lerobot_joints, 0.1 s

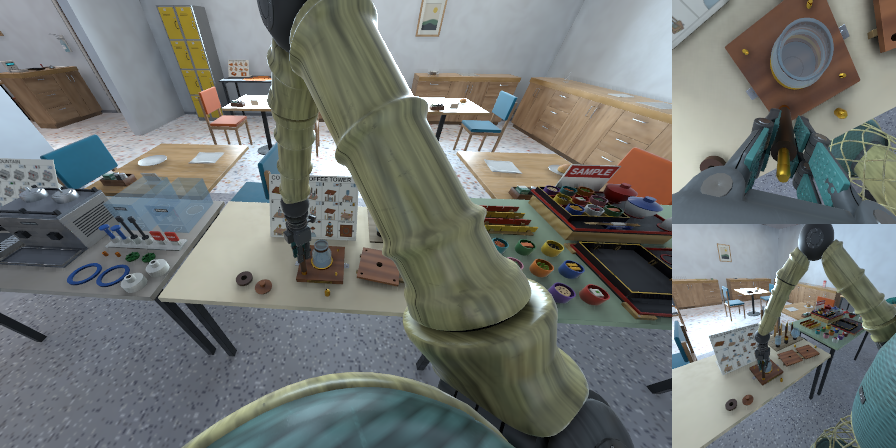R joints 134 -5 1 112 9 -22 76, 683 -175 139, 0 1 -100, -98 -18 0, 21. Torso joints 635. Base. Head -27 41. Camera 125 -38 772, 67 -34 -65, -45 -89 0
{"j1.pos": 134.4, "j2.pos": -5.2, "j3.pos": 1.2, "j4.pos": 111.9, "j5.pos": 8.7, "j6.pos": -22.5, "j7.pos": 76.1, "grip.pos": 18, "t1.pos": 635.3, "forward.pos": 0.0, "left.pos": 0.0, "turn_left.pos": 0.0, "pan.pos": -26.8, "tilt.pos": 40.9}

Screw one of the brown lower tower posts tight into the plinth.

{"j1.pos": 134.5, "j2.pos": -5.1, "j3.pos": 1.3, "j4.pos": 112.0, "j5.pos": 7.3, "j6.pos": -22.3, "j7.pos": 74.3, "grip.pos": 0, "t1.pos": 635.3, "forward.pos": 0.0, "left.pos": 0.0, "turn_left.pos": 0.0, "pan.pos": -26.8, "tilt.pos": 40.9}
